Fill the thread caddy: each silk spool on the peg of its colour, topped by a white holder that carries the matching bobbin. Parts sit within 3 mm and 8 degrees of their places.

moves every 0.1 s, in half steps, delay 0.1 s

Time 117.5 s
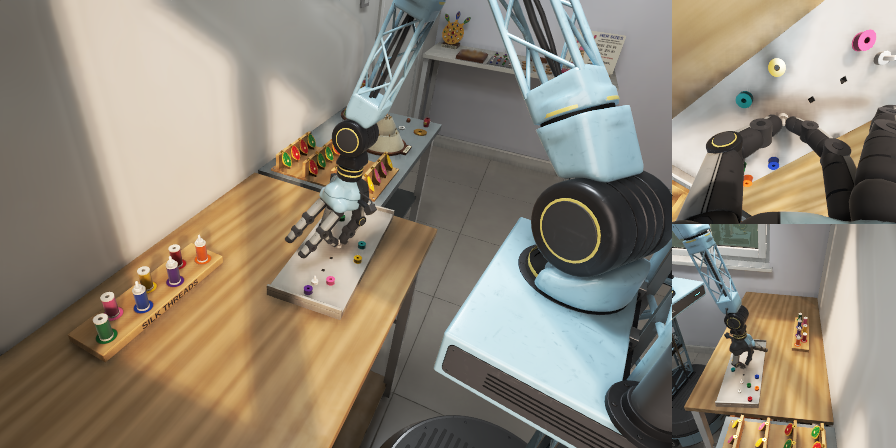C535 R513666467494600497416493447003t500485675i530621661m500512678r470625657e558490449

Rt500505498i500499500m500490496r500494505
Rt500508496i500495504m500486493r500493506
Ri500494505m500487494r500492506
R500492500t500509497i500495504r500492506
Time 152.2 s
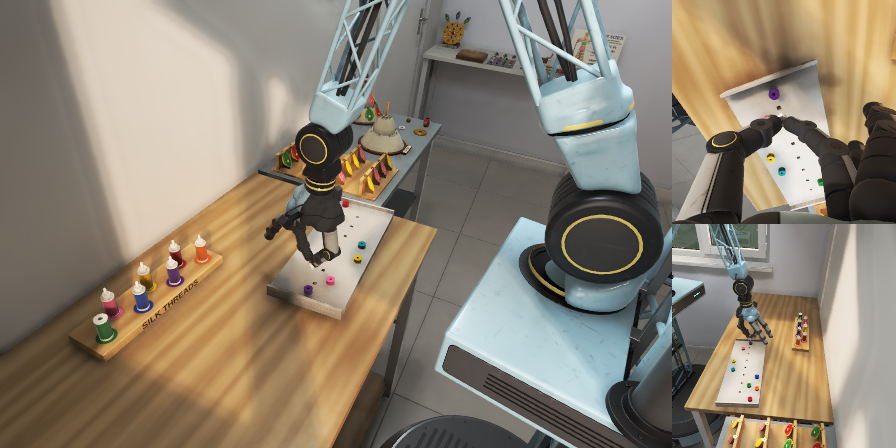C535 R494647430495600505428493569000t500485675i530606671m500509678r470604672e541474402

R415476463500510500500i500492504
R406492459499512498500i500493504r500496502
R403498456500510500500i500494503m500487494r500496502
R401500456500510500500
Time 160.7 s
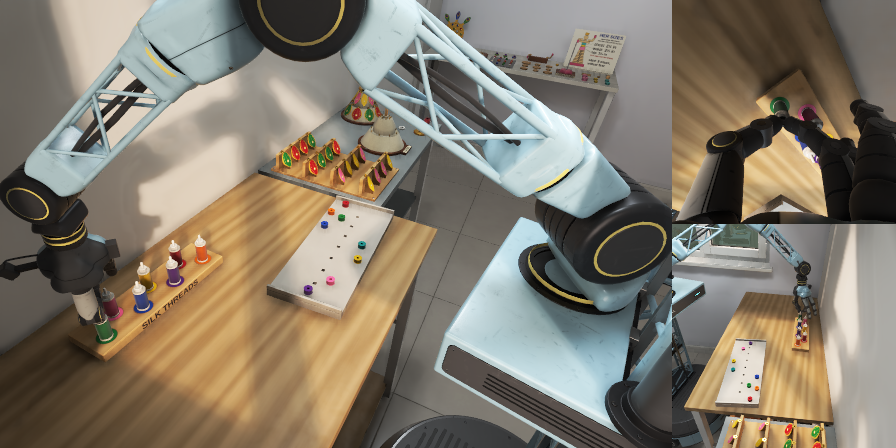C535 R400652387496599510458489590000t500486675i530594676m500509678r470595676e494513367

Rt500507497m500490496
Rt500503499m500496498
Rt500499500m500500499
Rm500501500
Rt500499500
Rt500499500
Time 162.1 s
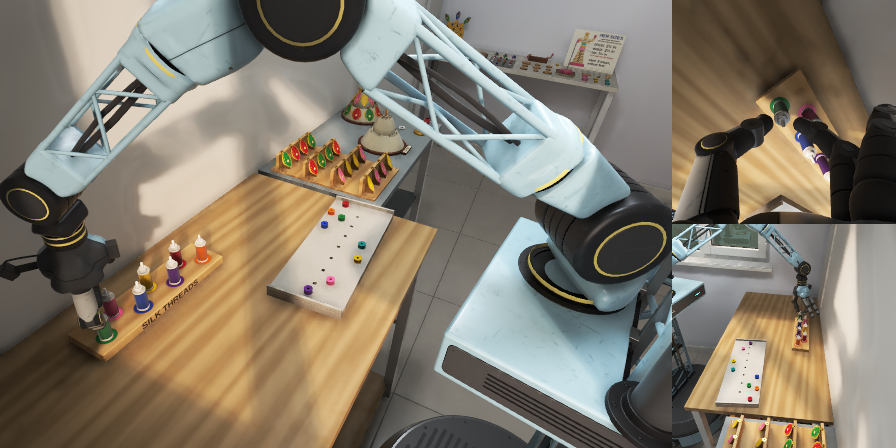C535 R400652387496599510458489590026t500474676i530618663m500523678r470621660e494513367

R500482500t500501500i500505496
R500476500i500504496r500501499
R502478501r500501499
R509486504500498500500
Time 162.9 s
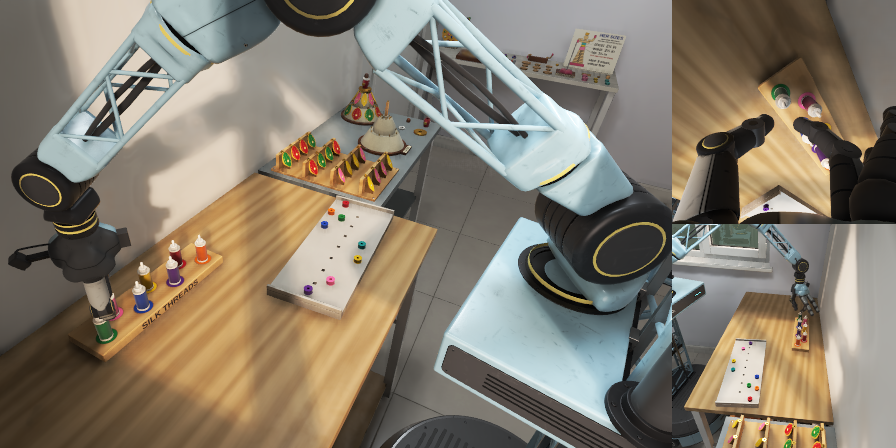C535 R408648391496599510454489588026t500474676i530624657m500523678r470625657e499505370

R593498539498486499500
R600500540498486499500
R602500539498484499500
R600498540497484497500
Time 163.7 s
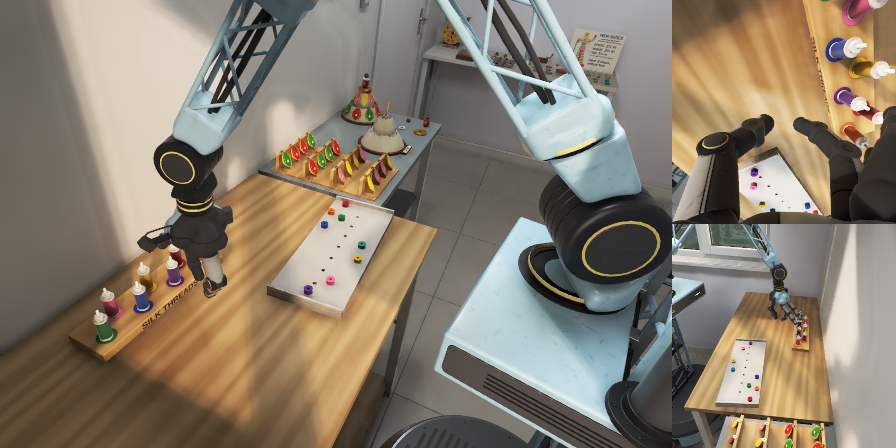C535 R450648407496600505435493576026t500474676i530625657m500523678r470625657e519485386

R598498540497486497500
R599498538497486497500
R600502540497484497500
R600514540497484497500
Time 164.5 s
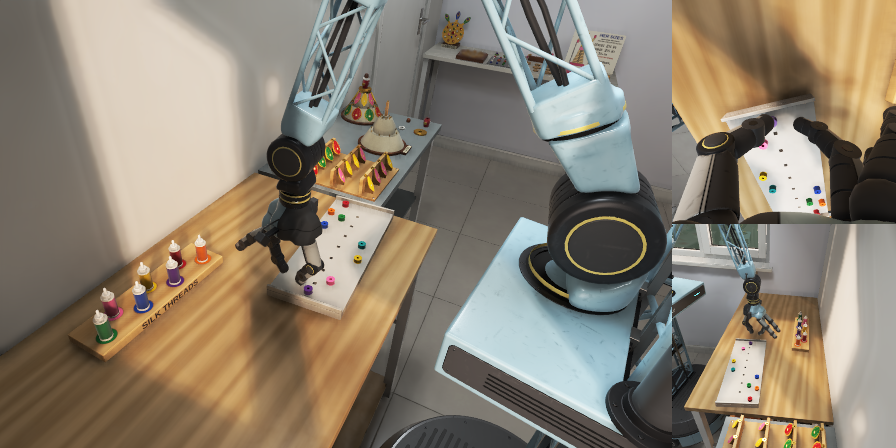C535 R491658423498600501420498559026t500474676i530625657m500523678r470625657e531481405

R535540513499496498500
R516518506
R507506502
hold
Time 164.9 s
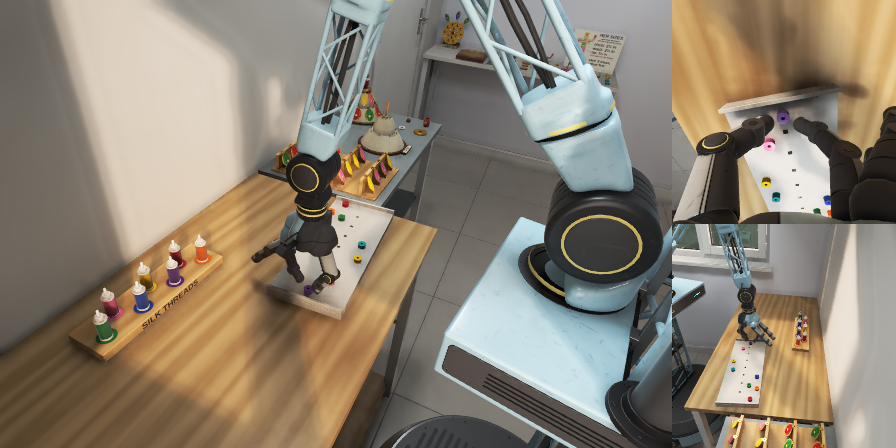C535 R495663425499600501418498558026t500474676i530625657m500523678r470625657e529484410

hold
R500506500
R500512500
R500516500
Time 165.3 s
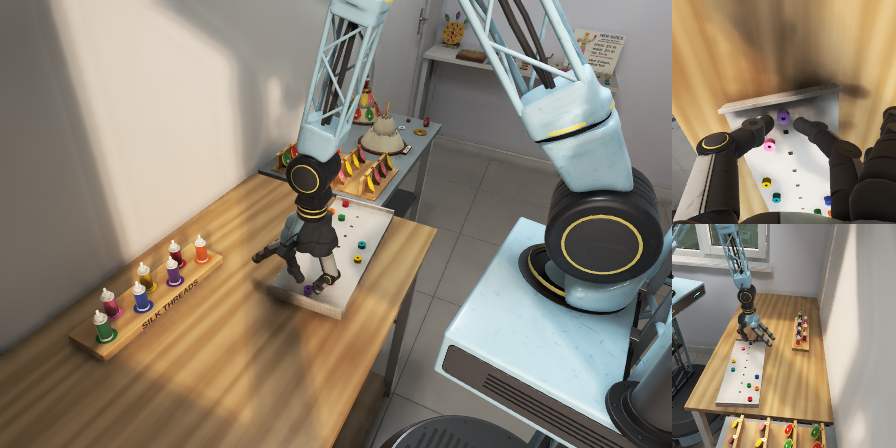C535 R495664425499600501419499558026t500474676i530625657m500523678r470625657e528485410

R500516500
R500512500
R500506500
R500502500
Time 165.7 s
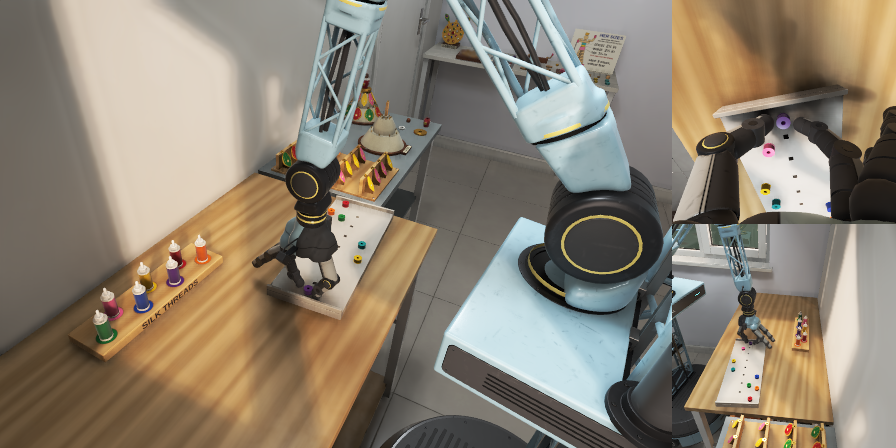C535 R495667425499600501419499558026t500474676i530625657m500523678r470625657e526487411

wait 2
Rt500504500m500497500
Rt500505500m500496500
Rt500505500
Rt500504500m500496500
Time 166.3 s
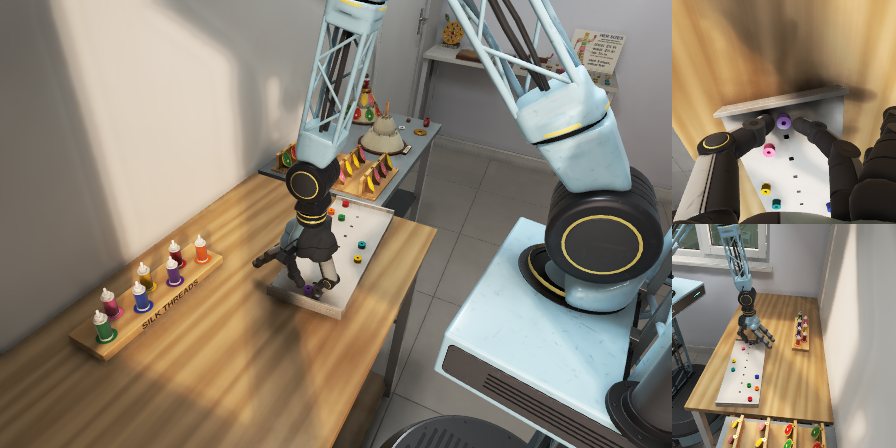C535 R495667425499600501419499558020t500477676i530625657m500520678r470625657e526487411

Rt500503499i500498502m500496499r500498502
Rt500505498i500493506m500493498r500493506
R499496502i500493506
R499482502t500506498i500492506r500492506
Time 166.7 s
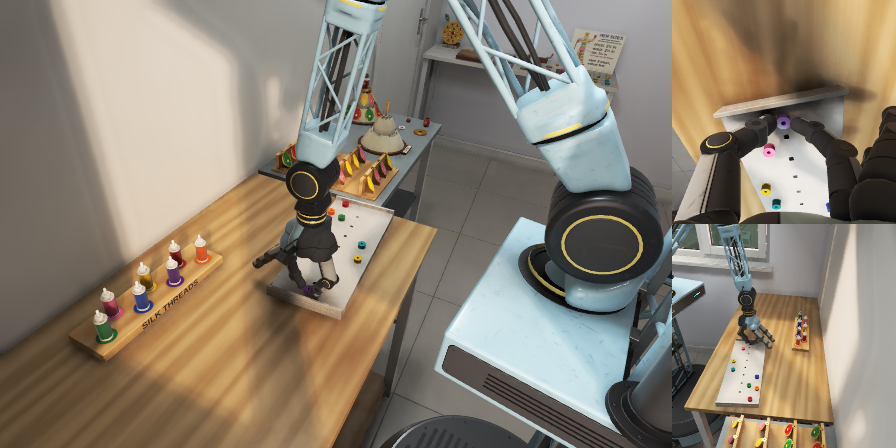C535 R495667425499600501419499558016t500479676i530621660m500518678r470621660e526487411

R494460500500498500500i500492506m500494498r500492506
R485434500t500505499i500492506r500492506
R467418501i500492505r500492505
R445414502500498500500i500492505r500492505
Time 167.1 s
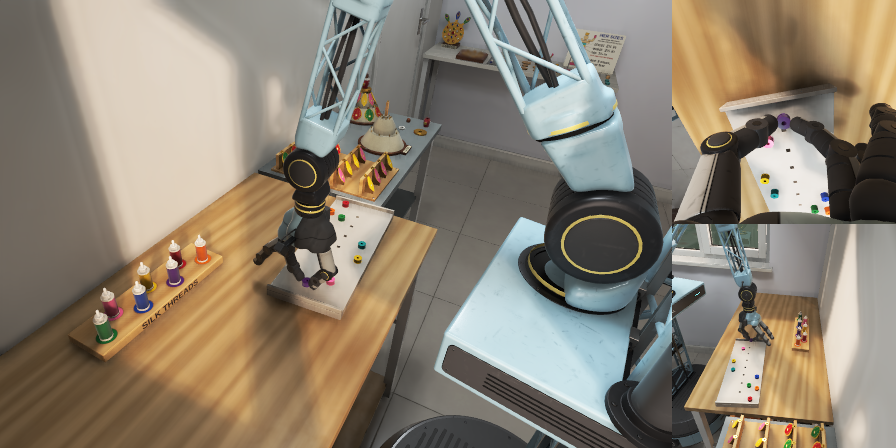C535 R493656425499600501418499557015t500480676i530612667m500518678r470612667e535479406

R422430502500496500500i500492505r500493504
R408454504498494501500i500493504r500493504
R402476504498494499500
R400492504500496500500
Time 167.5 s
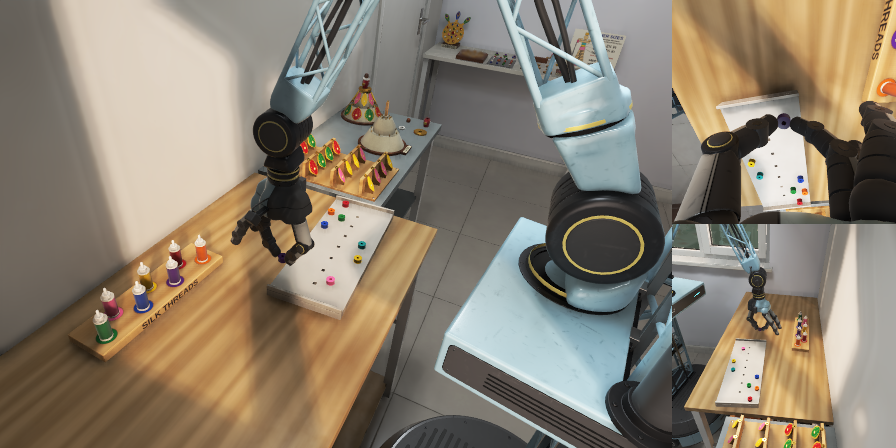C535 R476643426499600501416499555015t500480676i530602673m500518678r470603672e535478403

R399500502500496500500
R399502502501494502500
R400500506501494502500e456538512
R402500504501494502500
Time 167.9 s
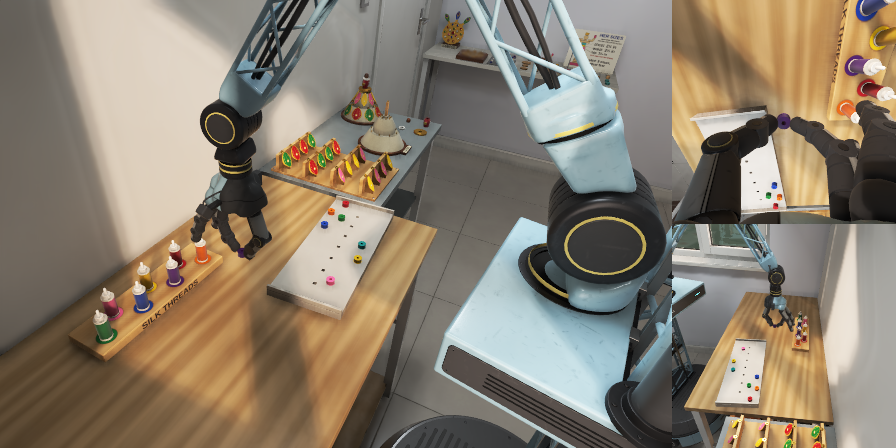C535 R455643426499600501414499552015t500480676i530601673m500518678r470601673e524486405

R402500504
R402500504501496502500
R405504503501496502500
R416510504501496502500
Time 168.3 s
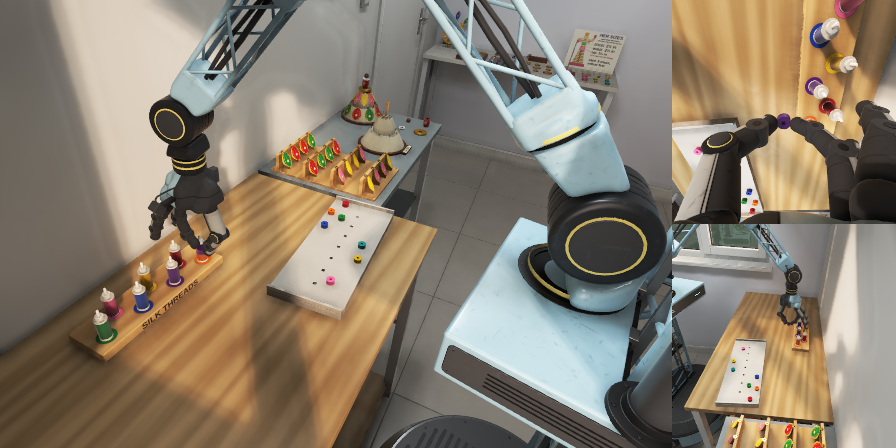C535 R434643427500600501413499549015t500480676i530601673m500518678r470601673e514495406

R436516503501496502500
R459516501
R477512500
hold
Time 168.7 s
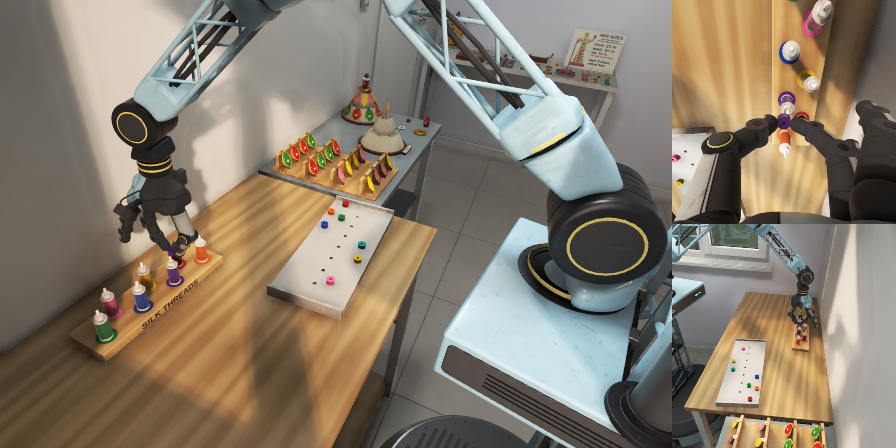C535 R421646427499600501412499547015t500480676i530601673m500518678r470601673e507502406

hold
hold
R501500502
hold
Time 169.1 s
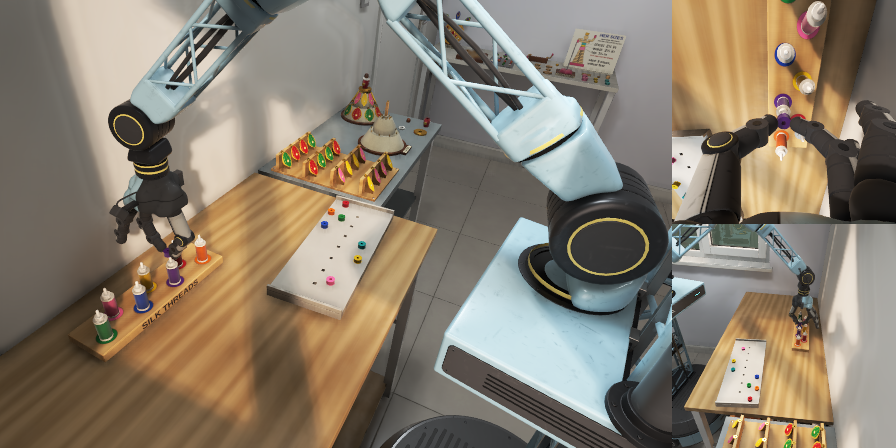C535 R421646428499600501412498547015t500480676i530601673m500518678r470601673e507502406

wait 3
R501502502
R501506502
R501510502
R500512500
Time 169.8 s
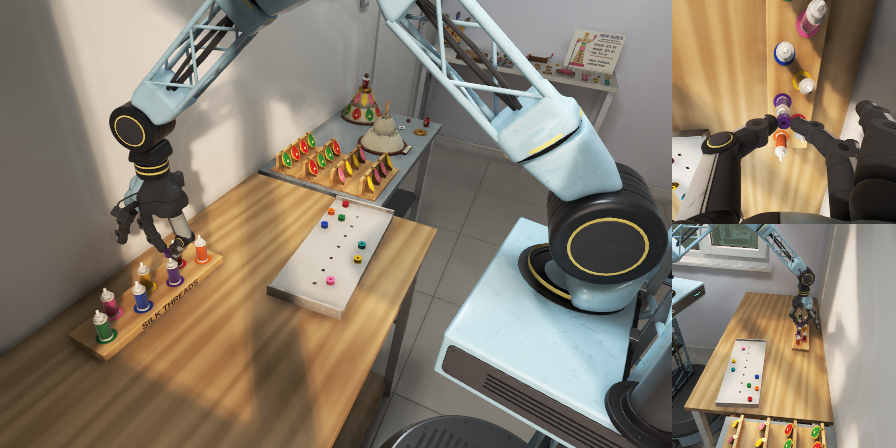C535 R421648428499600501412498547015t500480676i530601673m500518678r470601673e507503407

R502510499
R502510499
R500510500
R500512500
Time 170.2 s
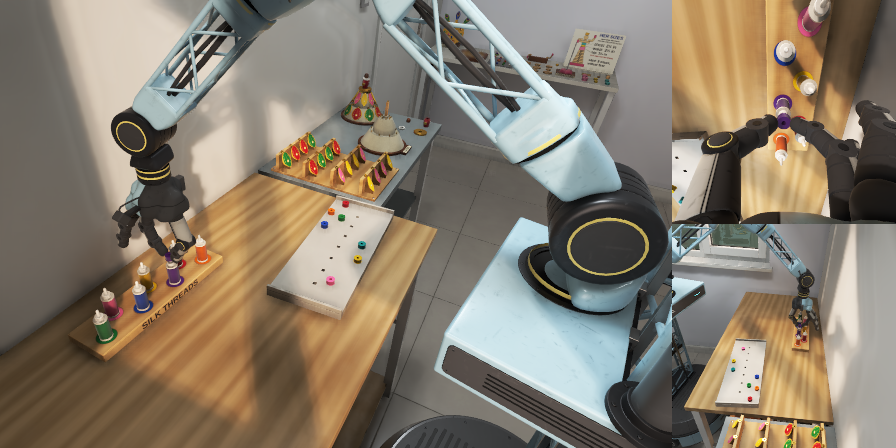C535 R421650428499600501412498547015t500480676i530601673m500518678r470601673e506504407

R500512500
hold
hold
R500502500
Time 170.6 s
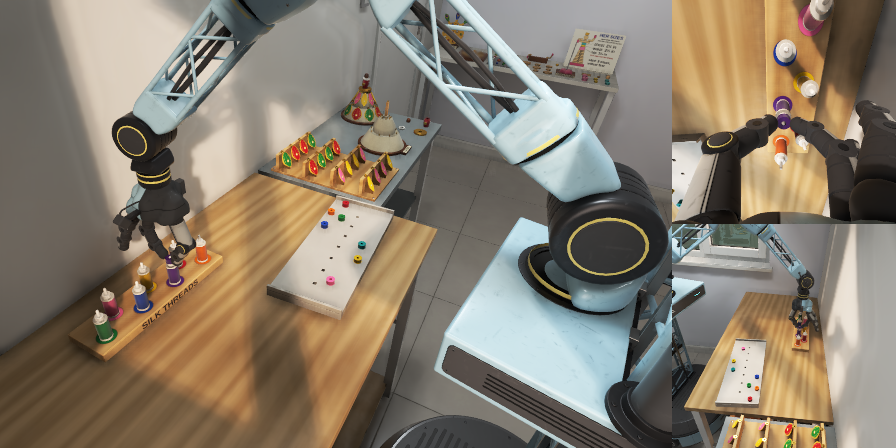C535 R421651428499600501412498547016t500479676i530600673m500519678r470600674e505505407

hold
Rt500504499i500499500r500499500
Rt500502499m500497499
Rt500499500i500501500m500501500r500501500
Ri500501500r500501500
Rt500499500m500501500
Rt500499500m500501500
Rt500498500m500502500
Rt500496500m500503500
Rt500497500
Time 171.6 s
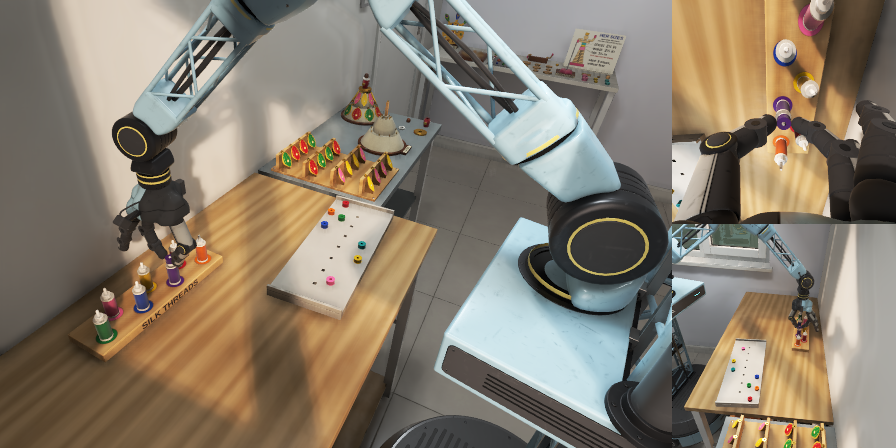C535 R421652428499600501412498547021t500477676i530601673m500521678r470601673e505505407

Ri500510494r500510494
Ri500516490r500516490
R500492500i500516489r500516489
R500482500i500513490r500513490
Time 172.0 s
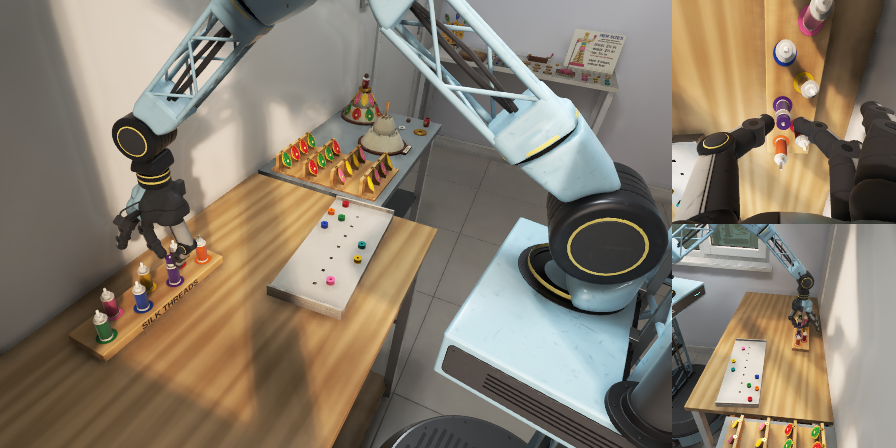C535 R421652428499600501412498547025t500475676i530612667m500523678r470613667e506505407

R502476501i500509493r500509493
R505474505i500506495r500506495
R516480514499498498500i500503497r500503497
R532490529
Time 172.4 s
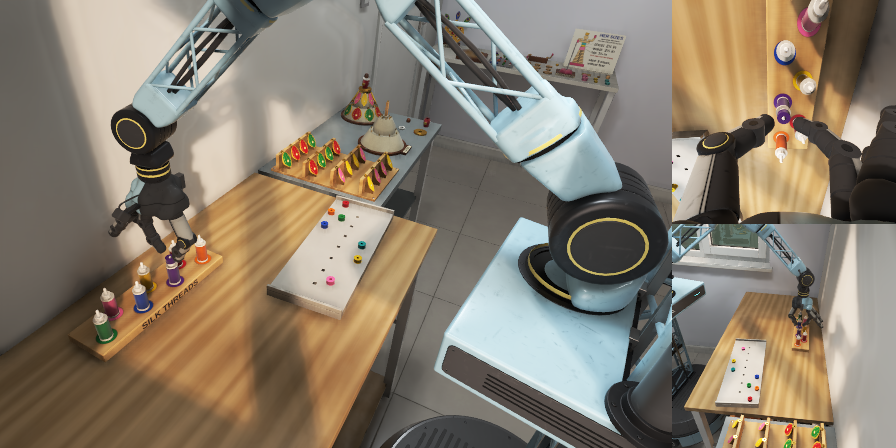C535 R421647428499600501412498547025t500475676i530623658m500523678r470623658e508502407

R552500546500498500500r500501499
R566500561i500503497
R579498570498496501500i500503497
R584500573i500503497
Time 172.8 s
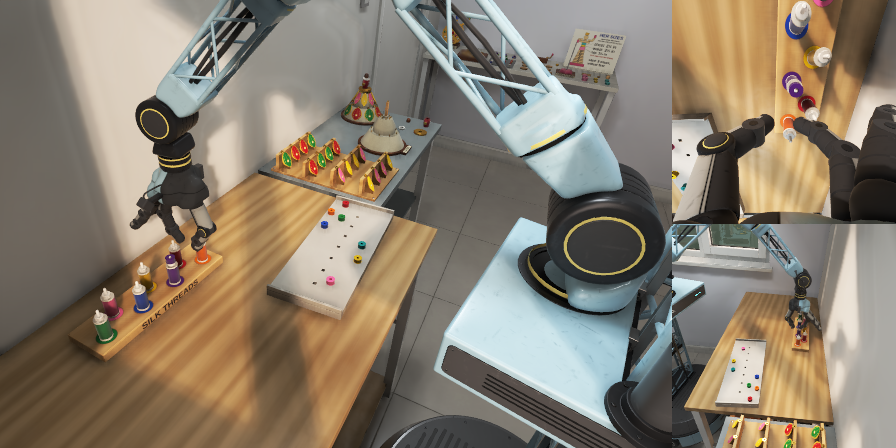C535 R433646439499600501411498545025t500475676i530619662m500523678r470625657e516497414

R582500575500496500500i500506494
R584500573i500507494
R582498575500498500500
R585500577499498498500i500503497
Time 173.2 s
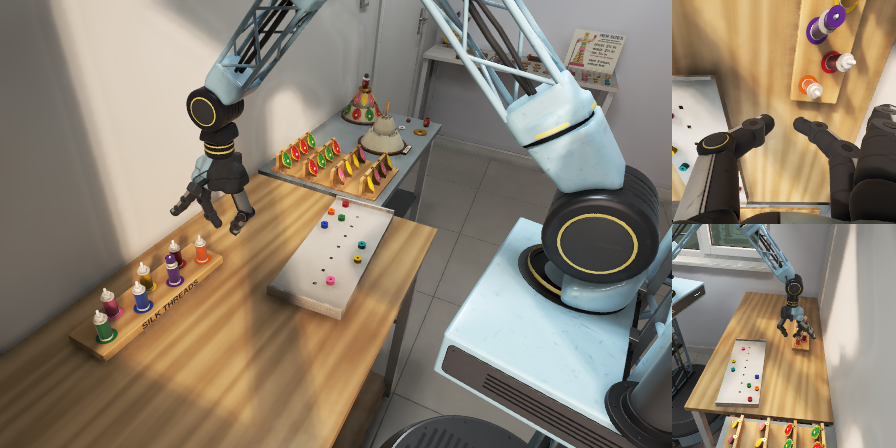C535 R451646455498600500410498543025t500475676i530620661m500523678r470624657e526493423

R582500575499496498500i500504497
R582500573
R584498575502498499500
R584500575502498499500
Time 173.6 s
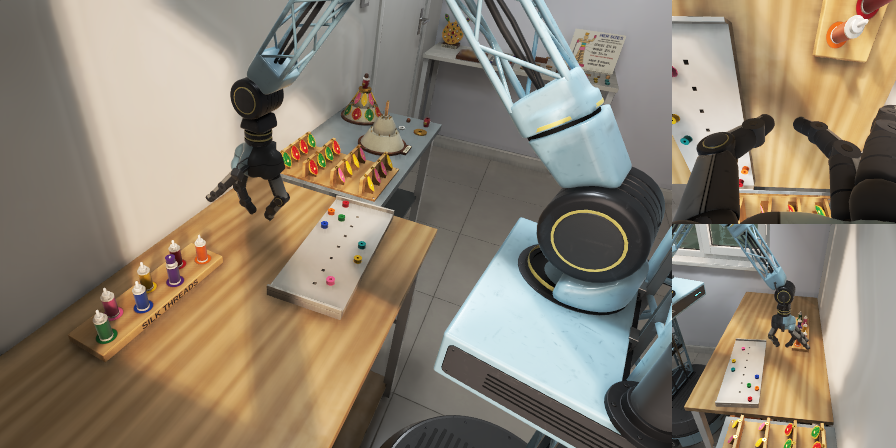C535 R469646471499600500409499541025t500475676i530623659m500523678r470624657e536490431

R582500575500496500500
R582500575
R582498575500498500500
R582498573500496500500
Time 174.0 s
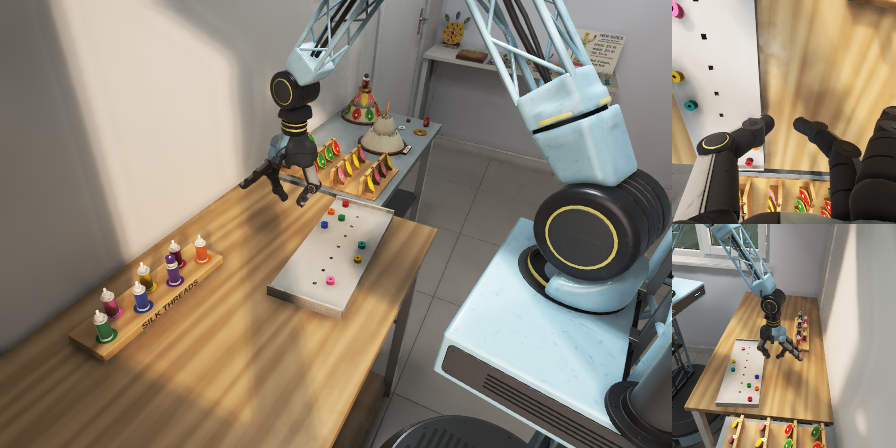C535 R486646487498600500408498539025t500475676i530624658m500523678r470624657e546489440

R584500573
R584502575499498498500
R582514573501498498500
R577532571502496499500
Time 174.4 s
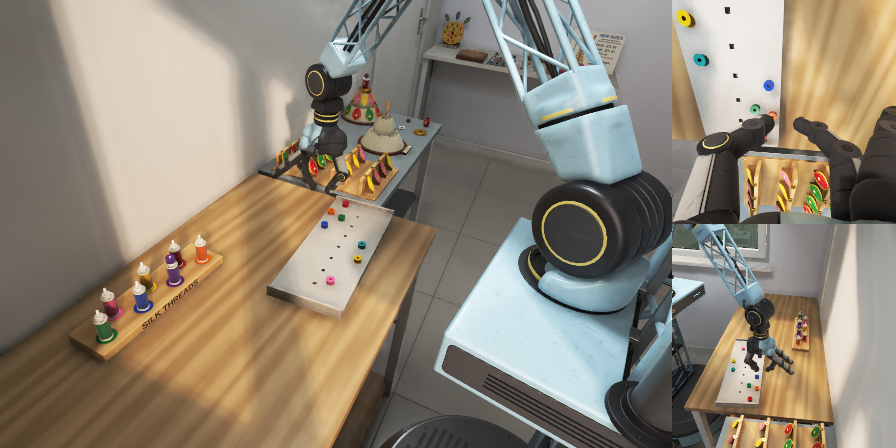C535 R504646503499600500407499536025t500475676i530624658m500523678r470624657e556490448

R568554560
R554572548
R532566529
R514546513
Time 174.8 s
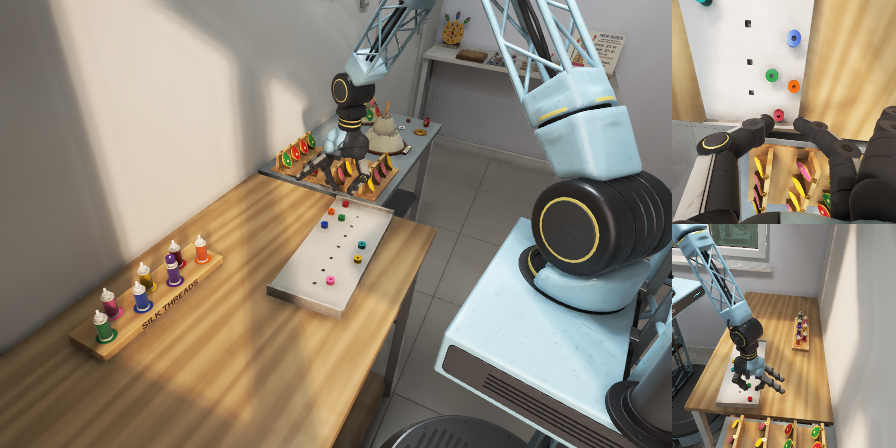C535 R518659515499600500406499535025t500475676i530624658m500523678r470624657e560499459

R503520503
hold
R500500500
hold
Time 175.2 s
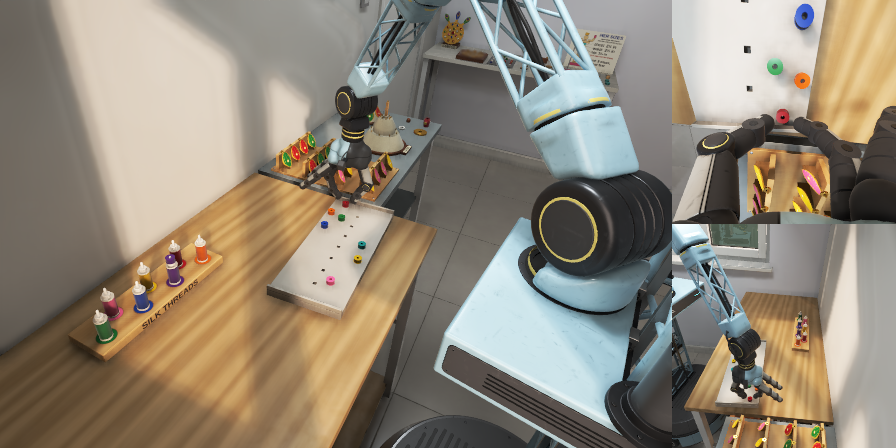C535 R518663516499600501406499535025t500475676i530624658m500523678r470624657e559500460

hold
hold
R499498498
hold
R499498498
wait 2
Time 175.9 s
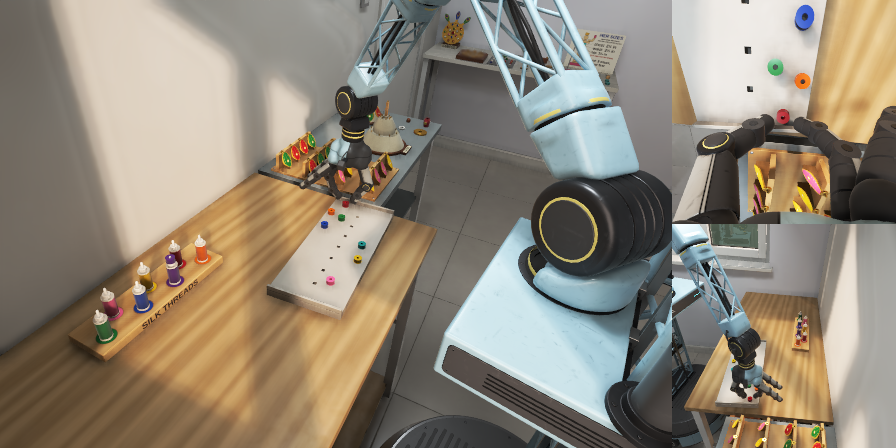C535 R518663516499600501406499535025t500475676i530624658m500523678r470624657e559500460

R500508500
R500514500
R500518500
R500516500
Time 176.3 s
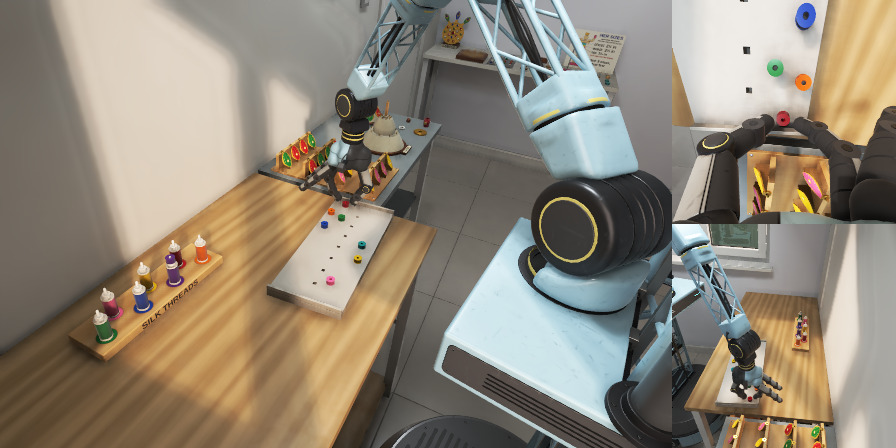C535 R518665516499600500406499535025t500475676i530624658m500523678r470624657e559502461

R500512500
R500508500
hold
hold
Rt500504500i500501499m500497500
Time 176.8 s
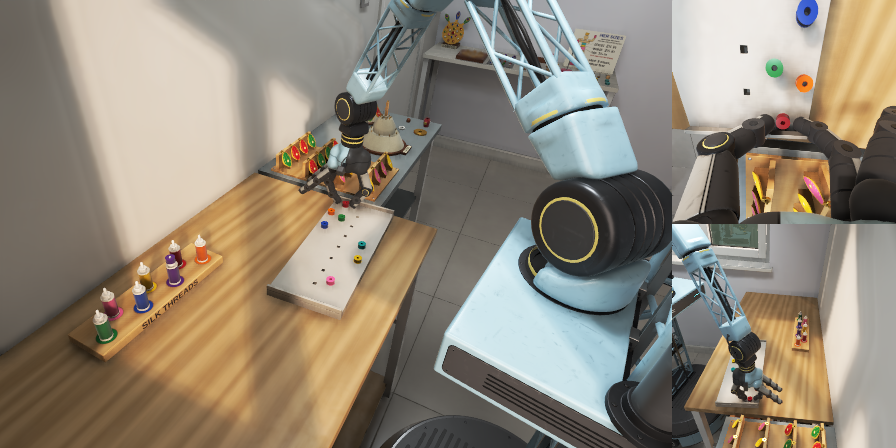C535 R518667516499600501406499535025t500475676i530624658m500523678r470624657e558503462

Rt500505500m500496500
Rt500505500m500496500
Rt500501500m500499500
Rt500504499i500499500m500495499r500497503
Rt500505498i500495504m500493497r500493506
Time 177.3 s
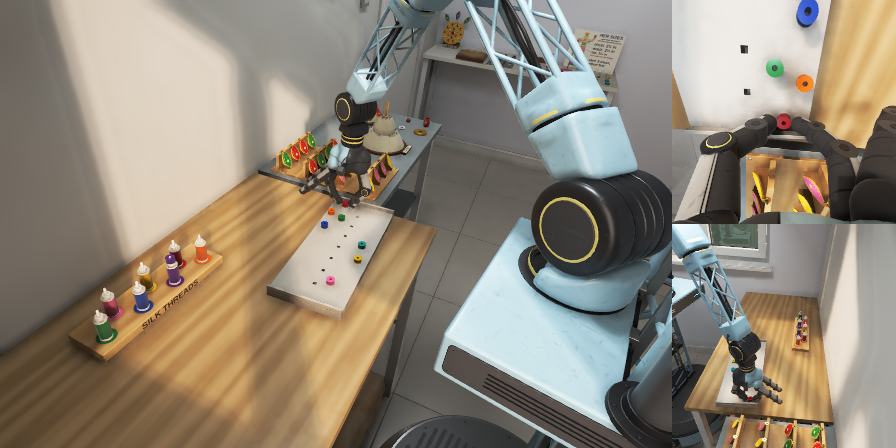C535 R518667516499600501406499535019t500478676i530623659m500520678r470624657e558503462

R500496500i500493506r500493506
R500482500t500505498i500495504m500494498r500492506
R499458498500498500500i500497502r500492506
R497434497i500497502r500492506
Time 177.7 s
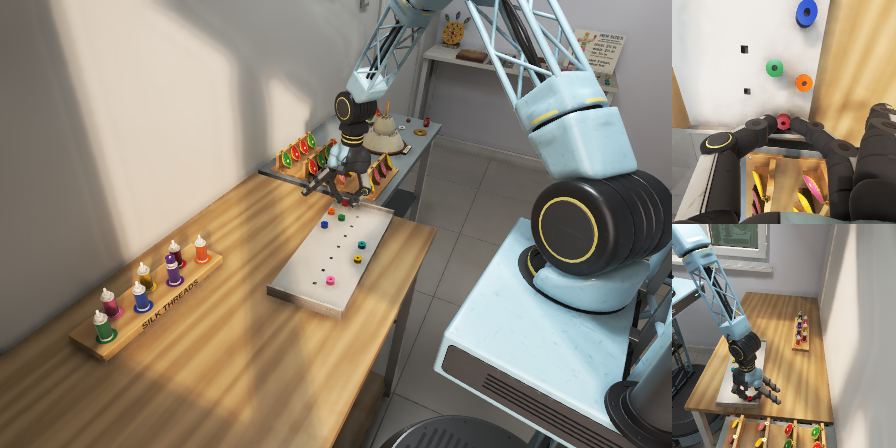C535 R518664516499600501406499535016t500479675i530614666m500518677r470616664e559500460

R485418490500496500500i500497502r500492505
R469414477500492500500i500496503r500493505
R448428462498488501500
R430454448498482501500t500504499r500495503
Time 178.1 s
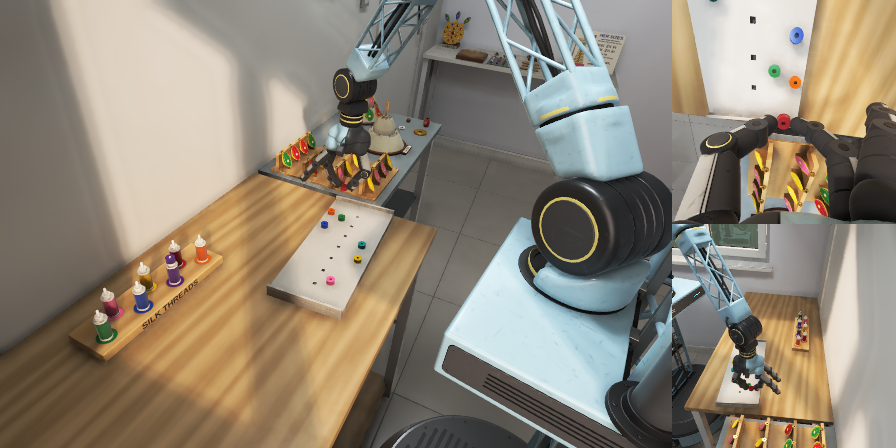C535 R514647512499600501405498530016t500479675i530610669m500518677r470607670e561490451

R418478441499478498500i500501499r500499500
R413492436499478498500e464498481
R410498435500478500500r500499500
R412500435498476501500i500498501r500496502
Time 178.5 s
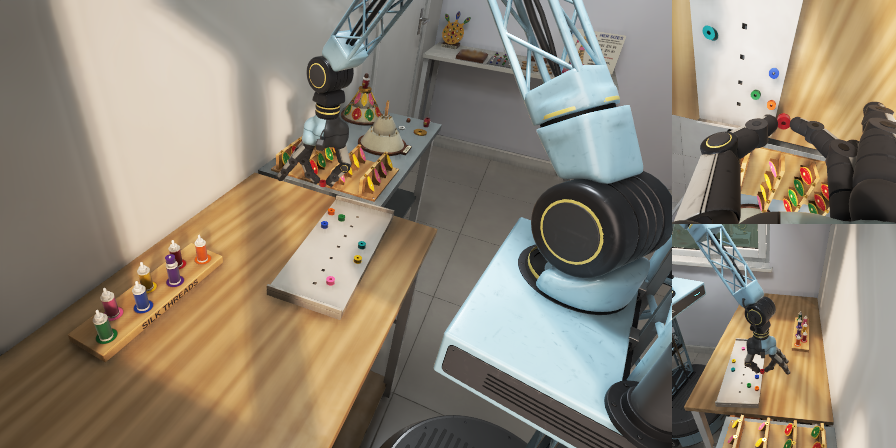C535 R496643499499600500401499516016t500479675i530610669m500518677r470605671e554489445

R410500433498476501500
R410500433501476502500i500496502r500497502
R412500435501476502500i500496502
R412500435500476500500i500496502
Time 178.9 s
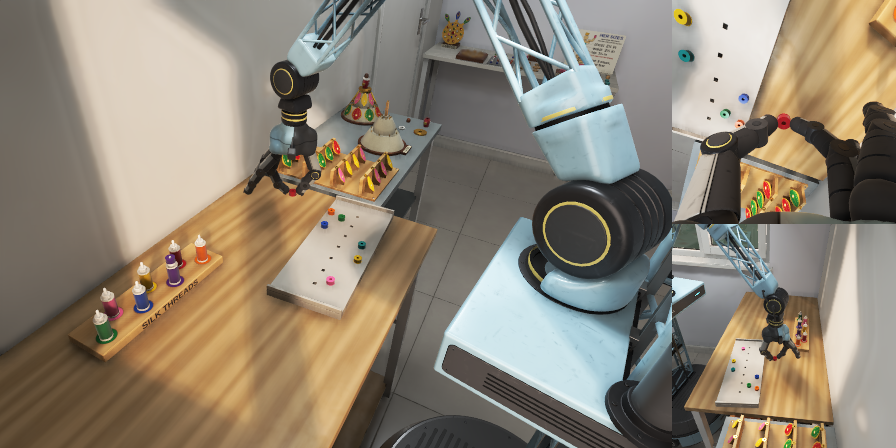C535 R477643485499600500400499497016t500479675i530606671m500518677r470601674e544491441

R410500435500478500500i500495502
R410500433501478502500
R410500435499476502500
R412500435498476501500
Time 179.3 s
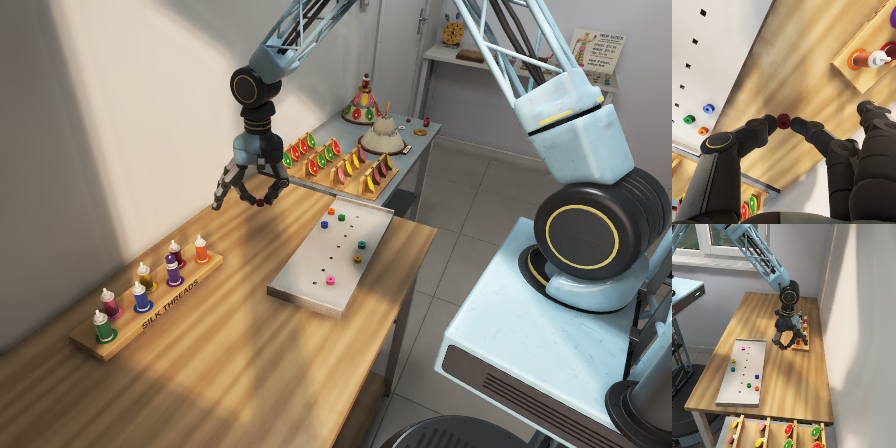C535 R458643471499600500402499480016t500479675i530601673m500518677r470600674e534495437

R410500435500478500500
R410500433501478502500
R410500433501476502500
R413500436501476502500
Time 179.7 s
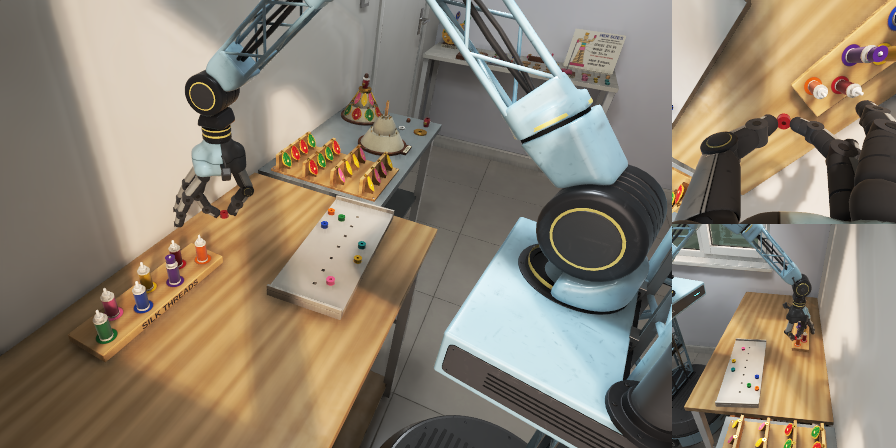C535 R439643457499600499407499464016t500479675i530601673m500518677r470600674e523501433

R417504439501478502500
R425510444500480500500
R441514456500484500500
R461516471501490502500
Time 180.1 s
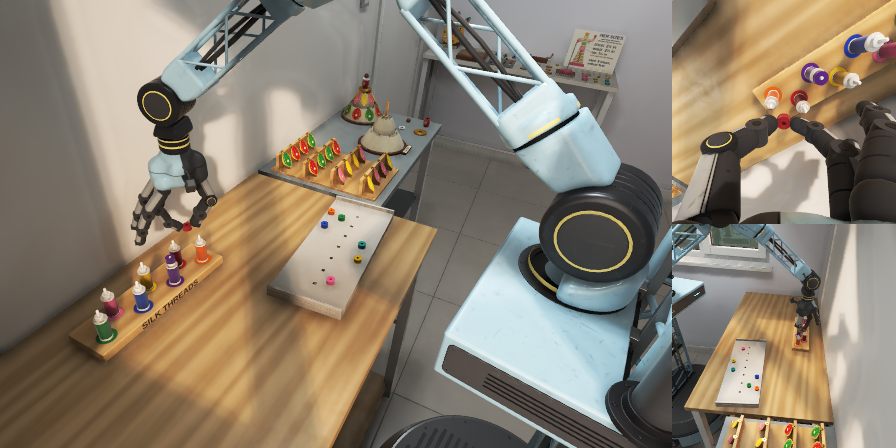C535 R422644444500600499414499449016t500479675i530601673m500518677r470600674e513508429

R480512487
hold
hold
R502500499
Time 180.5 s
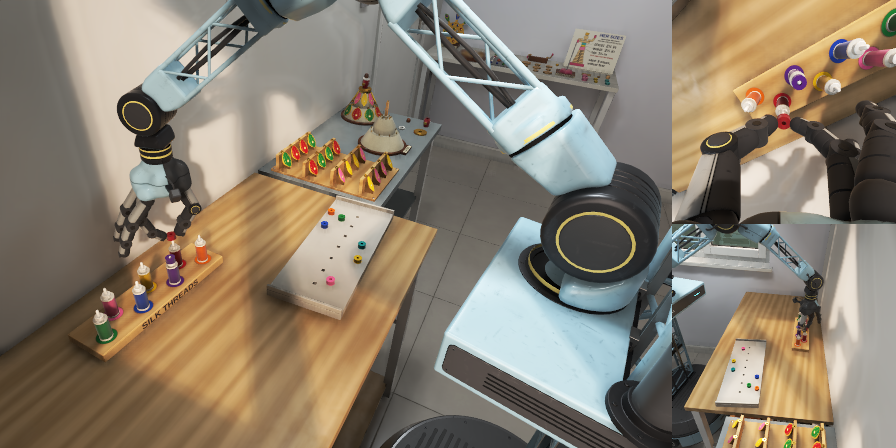C535 R418646442499600499415499447016t500479675i530601673m500518677r470600674e512510428

hold
R500500500500498500500
hold
R500502500498500499500
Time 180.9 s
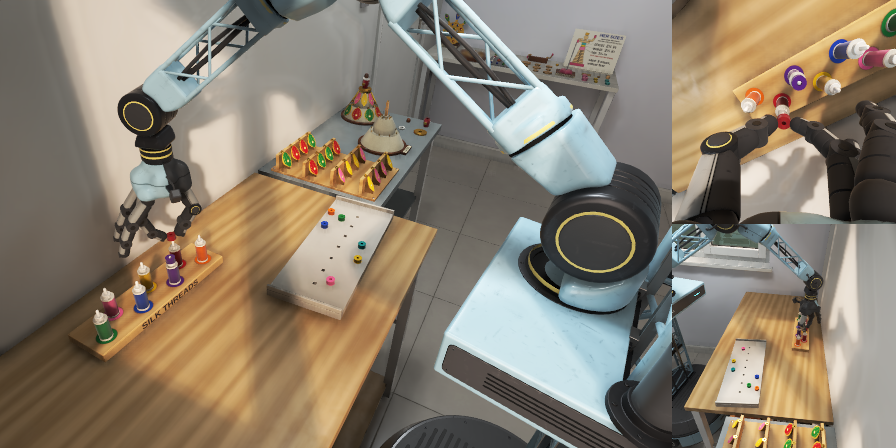C535 R418646441499600499416499446016t500479675i530601673m500518677r470600674e512510428

R500506500497500497500
R501510502497500497500
R502512499
R502512499
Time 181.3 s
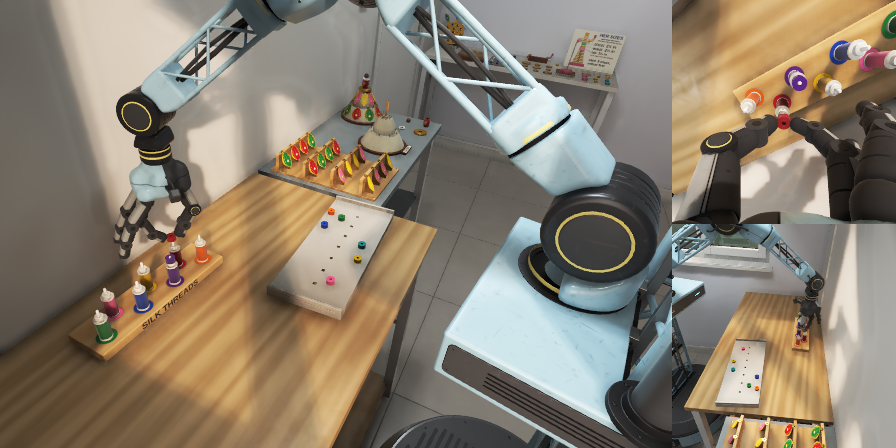C535 R418648442500600498416499446016t500479675i530601673m500518677r470600674e511512429

R500510500
R500510500
R500510500
R500510500
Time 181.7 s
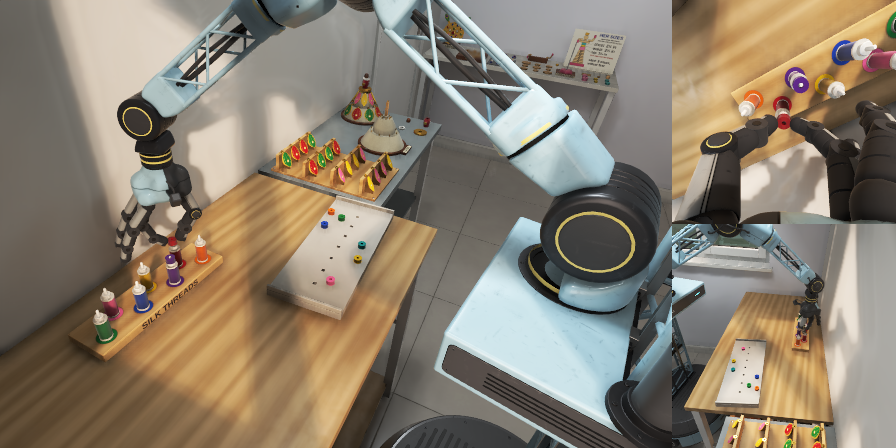C535 R418650441501600498416499447016t500479675i530601673m500518677r470600674e510513429

hold
hold
hold
hold
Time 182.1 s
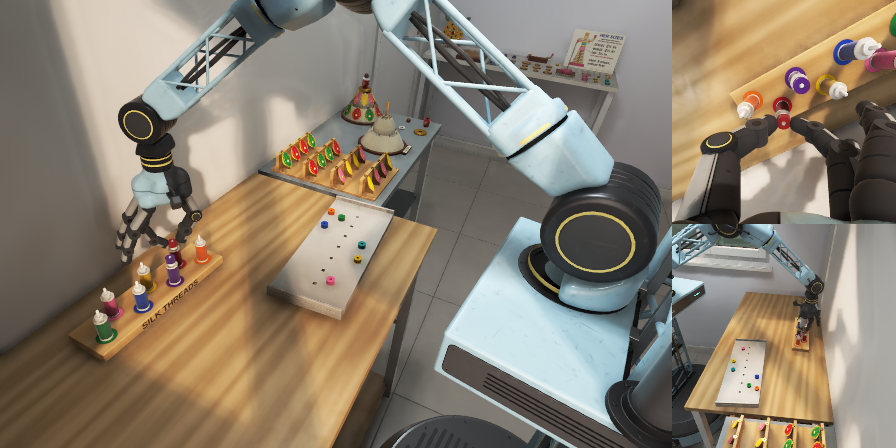C535 R418651442500600498416499447016t500479675i530601673m500518677r470600674e510514429

Rt500503499m500496499
Rt500501500m500499500
Rt500499500m500501500
hold
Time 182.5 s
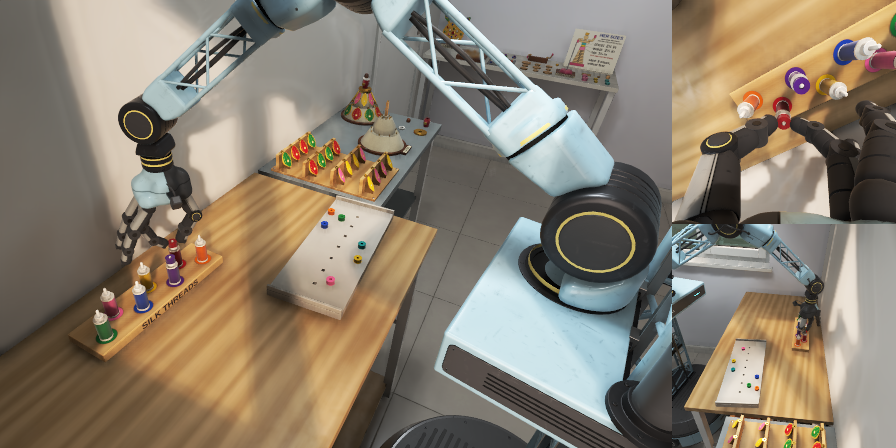C535 R418651442500600498416499446017t500479676i530601673m500519678r470600674e510514429

Rt500499500m500501500
Rt500498500m500501500
Rt500497500m500502500
hold
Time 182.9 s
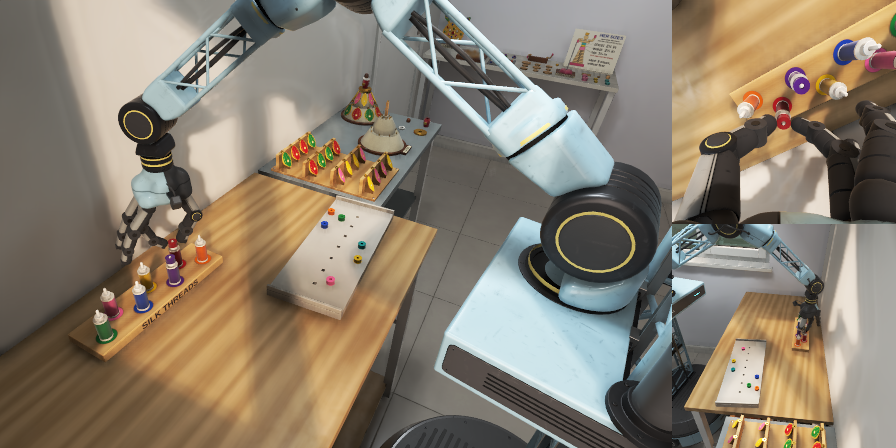C535 R418651441500600498416499446020t500477676i530601673m500520678r470600674e510514429

Ri500506497m500502500r500506497
Ri500513492r500515491
R500496500t500499500i500515491m500502500r500515490
R500486500i500514491r500511492
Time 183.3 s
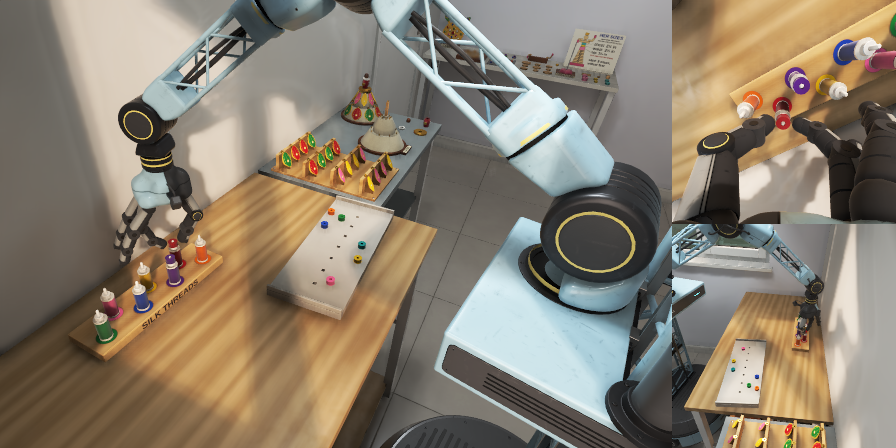C535 R418651441500600498416499446024t500475676i530609668m500522678r470610669e510514429

R505476503i500511492r500508493
R513466509i500508494r500509492
R528464519500502500500
R551478534500506500500i500503497r500505496
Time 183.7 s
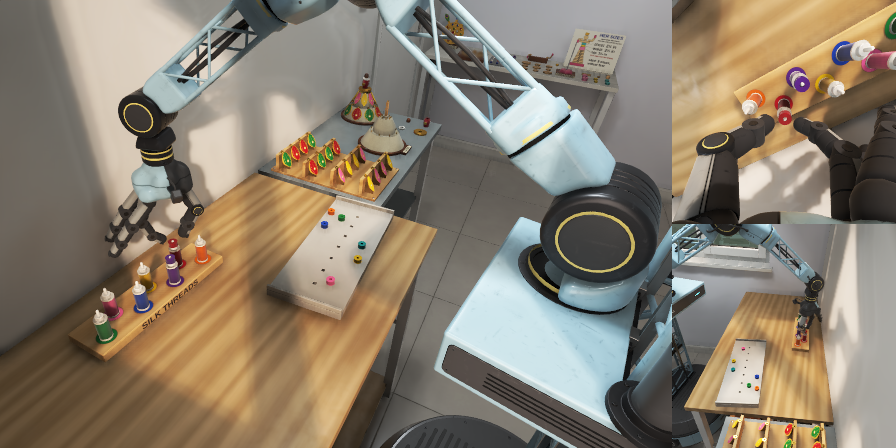C535 R419646443500600498416499447025t500475676i530623658m500523678r470621660e513509430

R569492548500506500500
R582498559500508500500i500503497
R590498565500508500500
R594500564500508500500
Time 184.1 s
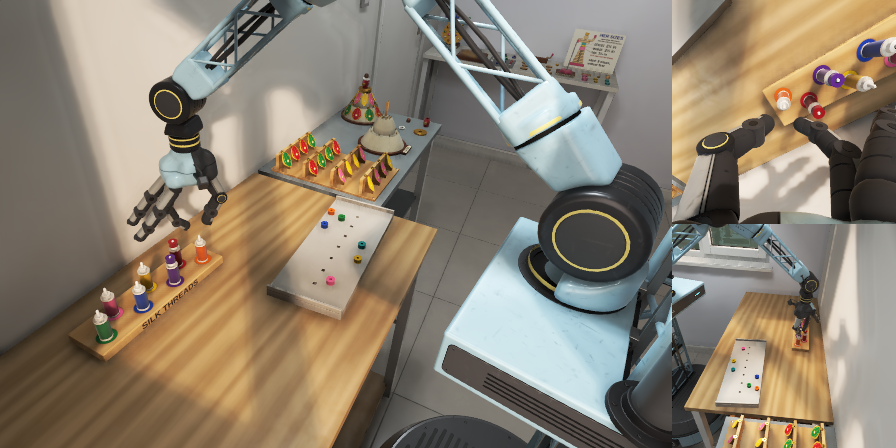C535 R435644453500600498413499451026t500475676i530622660m500523678r470625657e524501434

R592500564500508500500i500504496
R592500564500506500500e558476530
R592500564499506498500e558480530
R592500564501508498500i500503498e556480524
